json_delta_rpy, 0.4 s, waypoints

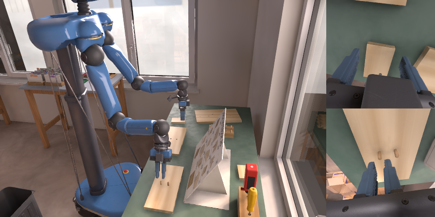R 368 -584 867, -10 -38 -92, 97 -26 0, 17. L 557 -7 851, 0 0 -100, -19 -98 0, 78. Base. Camera 363 -1434 1648, 4 89 -46, 100 -7 -6

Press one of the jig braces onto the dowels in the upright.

{"right": {"position": {"x": 0.0, "y": 0.2, "z": 0.1}, "rotation": {"roll": -0.1, "pitch": 0.0, "yaw": 0.0}}, "left": {"position": {"x": -0.1, "y": 0.9, "z": -36.4}, "rotation": {"roll": -0.2, "pitch": 0.1, "yaw": 0.2}}}
